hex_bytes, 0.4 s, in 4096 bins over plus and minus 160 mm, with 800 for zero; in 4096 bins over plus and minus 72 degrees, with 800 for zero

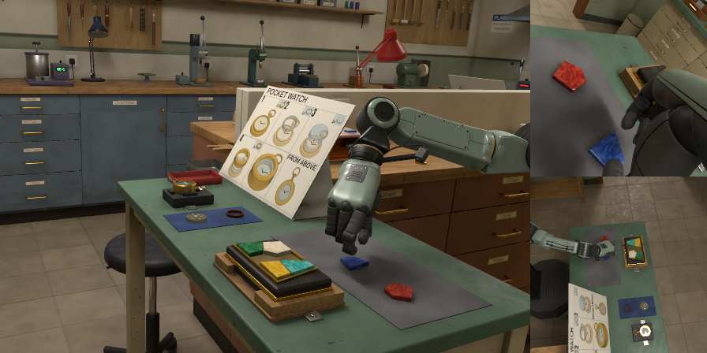R 191 374 919, 1 100 0, -46 0 -89, 26, tips 22 25 129, 22 88 130, 8 53 89, -13 48 80. Base. Camera 404, 1 26 97, 100 -6 0

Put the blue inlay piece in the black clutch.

8027F07F97FC7FEB43C4A800800800800800800800800800800800800800800800
